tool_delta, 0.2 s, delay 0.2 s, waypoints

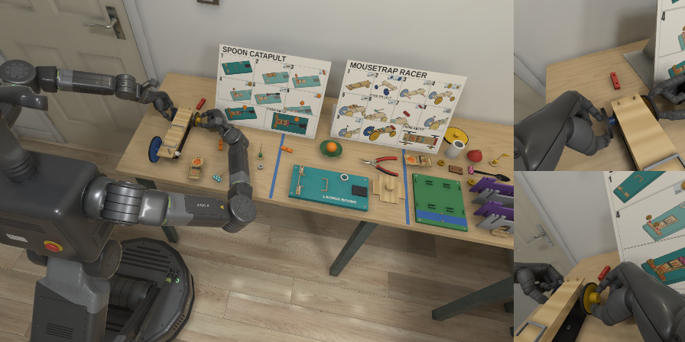R -204 985 903, -86 44 26, 22 -14 97, 10, tips 12 29 124, 15 63 126, 7 45 63, -10 43 56, -22 42 51. L -326 981 927, 42 87 -27, -20 -21 -96, 15, tips 15 -25 125, 15 -67 125, 7 -44 74, -10 -40 65, -21 -39 59. Base. Camera 1023, 2 83 56, 100 -2 0

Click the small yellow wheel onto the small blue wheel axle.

R500499501500500500510t501494500i500509500m500500505r500498504l501498505 L500501499501500500499t501501500i500501500m500500500r500500501l500500501 B500500500
